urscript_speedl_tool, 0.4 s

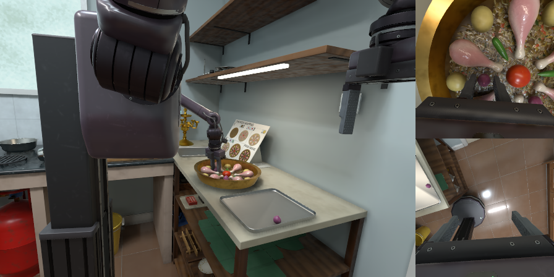R 255 36 298, 0 100 0, 16 0 -99, 110. L 64 378 1085, 11 99 10, 67 0 -74, 34. Base. Camera 410, 1 19 98, 100 -5 0

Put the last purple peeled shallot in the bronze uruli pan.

speedl(in_tool([0.001, -0.001, 0.000, 0.00, 0.00, 0.00]), a=5) # right
rq_move(0) # right
speedl(in_tool([0.012, 0.015, -0.102, 0.00, 0.00, 0.00]), a=5) # left
rq_move(175) # left
set_base([0.000, 0.000, 0.000])
